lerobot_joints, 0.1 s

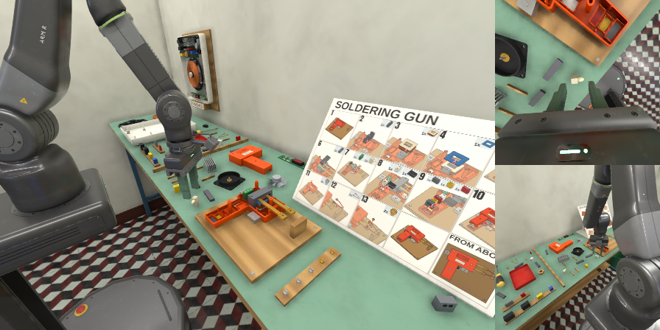R joints 20 39 115 0 25 30, 361 -180 61, 0 0 -100, -77 -64 0, 40. Torso joints 487. Base. Camera 191 -701 402, 51 72 -47, 80 -60 -5
{"j1.pos": 20.1, "j2.pos": 39.4, "j3.pos": 115.1, "j4.pos": 0.1, "j5.pos": 25.4, "j6.pos": 30.1, "grip.pos": 36, "t1.pos": 486.7, "forward.pos": 0.0, "left.pos": 0.0, "turn_left.pos": 0.0}

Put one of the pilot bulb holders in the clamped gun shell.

{"j1.pos": 20.2, "j2.pos": 41.8, "j3.pos": 115.2, "j4.pos": 0.2, "j5.pos": 22.9, "j6.pos": 30.5, "grip.pos": 36, "t1.pos": 486.7, "forward.pos": 0.0, "left.pos": 0.1, "turn_left.pos": 0.0}
